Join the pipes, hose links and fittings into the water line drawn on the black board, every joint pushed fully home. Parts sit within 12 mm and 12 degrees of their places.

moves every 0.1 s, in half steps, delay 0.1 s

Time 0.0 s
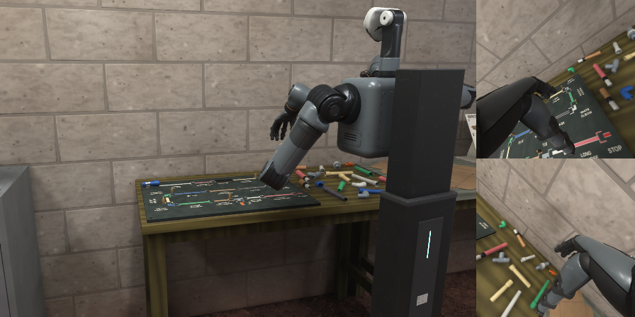C513 R640546724500600500457500590096t517487622i529606624m506607625r482607621e726529661 L552574660500600500543500410096t517513622i529394623m506393625r482393621e533589580

hold
R500496500 L500496500
R500484500e500484500 L500484500e500484500
R500468500e500466500 L500468500e501466498
R501454498e500456500 L501454498e499456502
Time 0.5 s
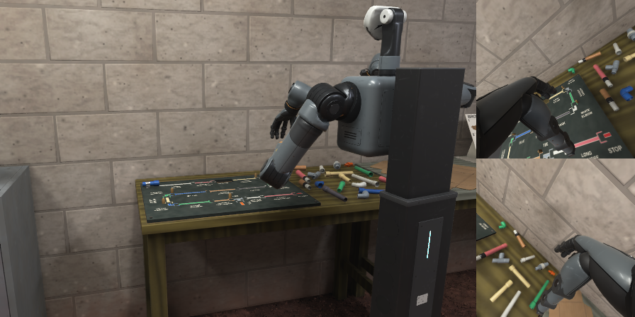C513 R640543724500600500457500590096t517487622i529606624m506607625r482607621e726527661 L552571660500600500543500410096t517513622i529394623m506393625r482393621e533588581

R501446498e499454502 L501446498e500456511
R500452500e499458502 L500452500e500458506
R500458500e500460500 L499460502e500460500
R500464500e500460500 L500464500e499460497
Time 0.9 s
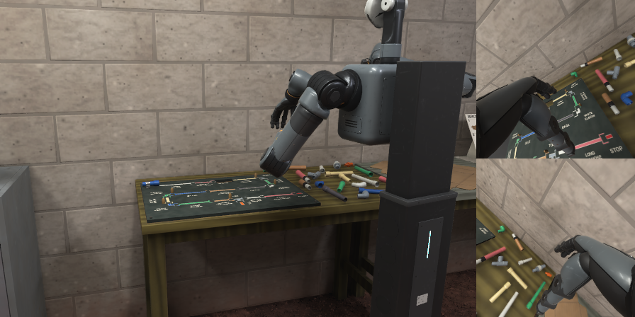C513 R640532724500600500457500590096t517487622i529606624m506607625r482607621e726518661 L552560660500600500543500410096t517513622i529394623m506393625r482393621e533578582

R500460500e500460500 L500460500e500460500
R500460500e500460500 L501460498e500460500
R500462500e500462500 L501462498e501462498
R500472500e501464498 L500472500e501464490
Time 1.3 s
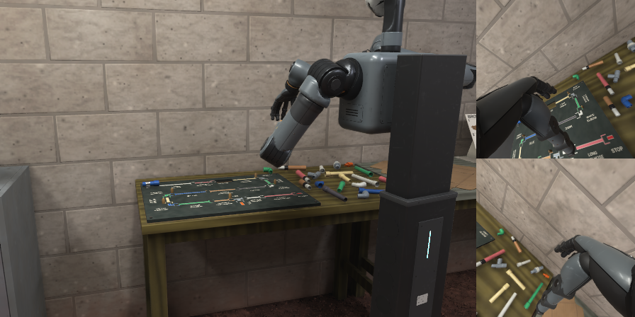C513 R640523724500600500457500590096t517487622i529606624m506607625r482607621e726509661 L552551660500600500543500410096t517513622i529394623m506393625r482393621e533569582

R498486499e503478497 L500486500e500476487
hold
hold
hold
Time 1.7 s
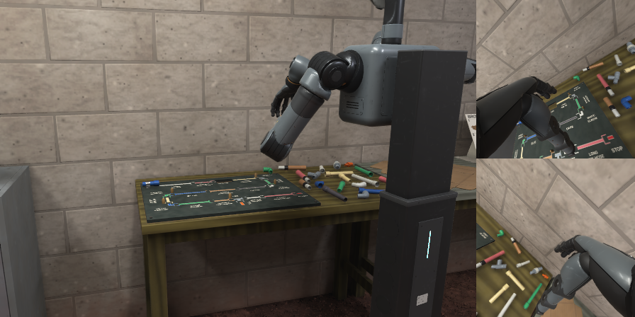C513 R640521724500600500457500590096t517487622i529606623m506607625r482607621e726504660 L552549660500600500543500410096t517513622i529394623m506393625r482393621e533564580

hold
hold
L499500502
L496500505502498501500
L494502511505496504500e484492492
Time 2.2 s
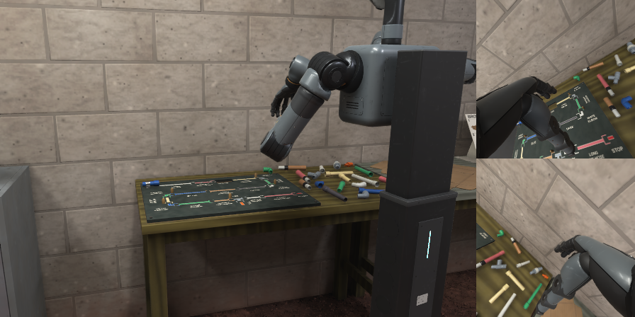C513 R640521724500600500457500590096t517487622i529606623m506607625r482607621e726504661 L552549660500600500543500410096t517513622i529394623m506393625r482393621e533564580

L490506516509494505500e471486486
L486510521513494507500e466482482
L483512524514492509500e461476480
L478514526516492510500e456468476
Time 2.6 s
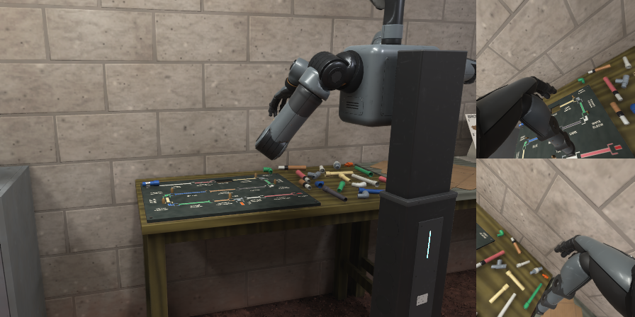C513 R640521724500600500457500590096t517487622i529606623m506607625r482607621e726504661 L550550663496600506546507412096t517513622i529394623m506393625r482393621e528561578

L475520529518494510500e451462470
L473524529519494511500e446454466
L468526525521496512500e445446464
L463532521522500510500e445438457
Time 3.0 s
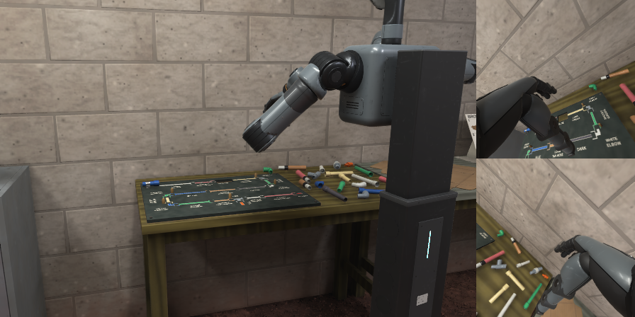C513 R640521724500600500457500590096t517487622i529606623m506607625r482607621e726504661 L544554670487598518550522416096t517513622i529394623m506393625r482393621e517553572

L459538515518502509500e448430456
L456544506516504508500e451420453
L451550495513508505500e458412451
L447552483508510503500e464410451
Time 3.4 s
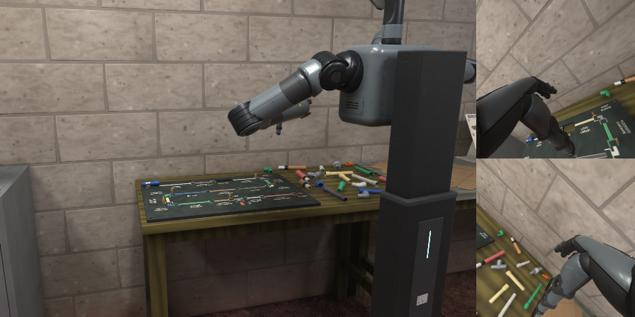C513 R640521724500600500457500590096t517487622i529606623m506607625r482607621e726504661 L534563674480593532547537420096t517513622i529394623m506393625r482393621e506537563

L439554468502510501500e471404450
L434556453497510497500e481402451
L430556441493508495500e490402456
L426554427487506493500e498400457
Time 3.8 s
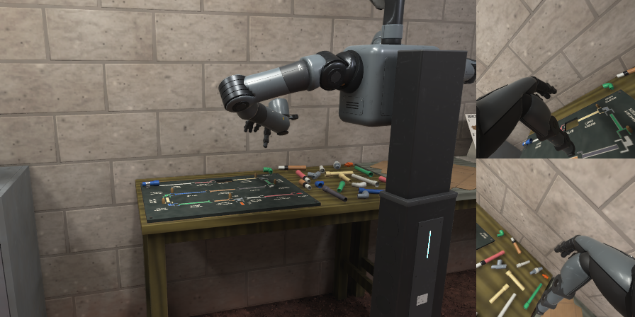C513 R639521724500600500457500590096t517487622i529606623m506607625r482607621e726504661 L521575667482592535541539418096t517513622i529394623m506393625r482393621e500517552

L424546414484502490500e508404460
L423540405481498489500e513406462
L429530401481496489500e520416469
L432522398479494488500
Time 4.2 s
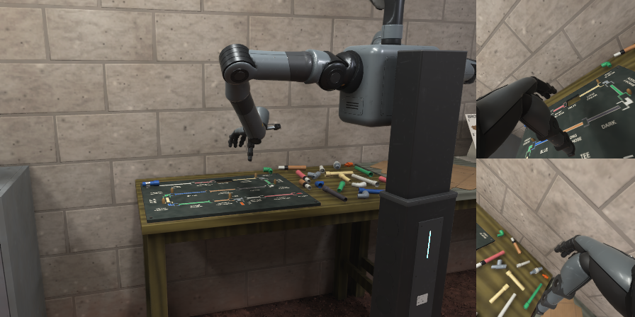C513 R639521724500600500457500590096t517487622i529606623m506607625r482607621e726504661 L504586648489596525542527413096t517513622i529394623m506393625r482393621e501496543

L439516398478490490500
L445508404480490491500
L454502414482490491500
L464498428486488493500
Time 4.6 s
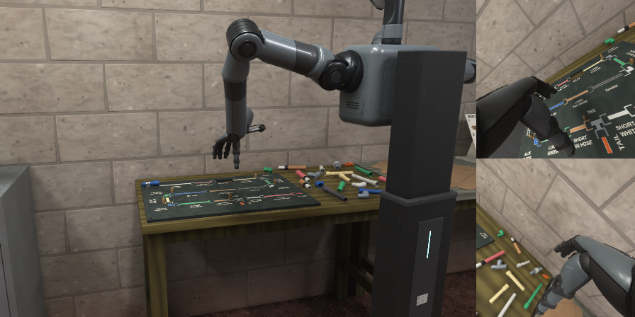C513 R639521724500600500457500590096t517487622i529606623m506607625r482607621e726504661 L491589625495599509549511414096t517513622i529394623m506393625r482393621e507480538

L472496441489490494500
L480498459493494495500
L489498477494496498500
hold
